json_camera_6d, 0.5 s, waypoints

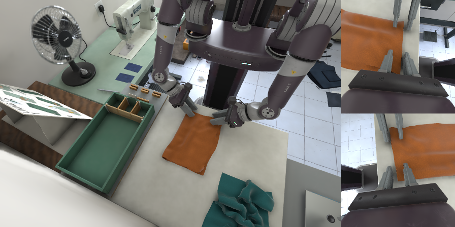R 98 -11 762, 62 66 42, -40 73 -56, 30. L 194 22 736, -65 19 74, 41 -73 55, 30. Base. Camera 657, -4 -54 -84
{"right": {"position": [0.098, -0.011, 0.762], "rotation": [0.671, -0.178, -0.719, -0.402, 0.728, -0.555], "gripper": 0.030}, "left": {"position": [0.194, 0.022, 0.736], "rotation": [-0.638, -0.660, -0.396, 0.413, -0.728, 0.547], "gripper": 0.030}, "base": [0.000, 0.000, 0.000]}

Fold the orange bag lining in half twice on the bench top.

{"right": {"position": [0.097, -0.006, 0.763], "rotation": [0.687, -0.190, -0.701, -0.403, 0.704, -0.585], "gripper": 0.021}, "left": {"position": [0.192, 0.028, 0.735], "rotation": [-0.635, -0.676, -0.374, 0.415, -0.707, 0.573], "gripper": 0.021}, "base": [0.000, 0.000, 0.000]}
